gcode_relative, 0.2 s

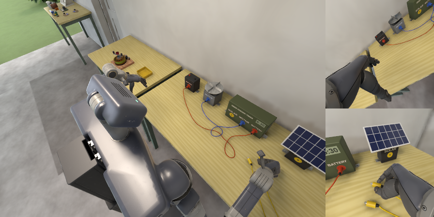R 553 -362 41, 38 49 -79, 78 -62 0, 3, tips 15 33 124, 16 58 126, 7 43 68, -10 40 61, -21 40 54. L 287 392 230, 0 0 -100, -100 0 0, 96, tips 15 12 123, 21 -106 124, 4 -106 125, -13 -107 122, -28 -104 102. Base. Camera 19 -343 925, 32 55 -77, 78 -61 -12

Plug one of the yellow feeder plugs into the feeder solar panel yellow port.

T1 G91 G1 X8.0 Y-22.7 Z15.7 A0.0 B0.0 C-11.3 S0.0
T1 M100 (middle) 0.0 0.1 -1.2
T1 M100 (ring) 0.0 0.0 -1.0
T1 M100 (little) -0.6 -0.2 -1.4
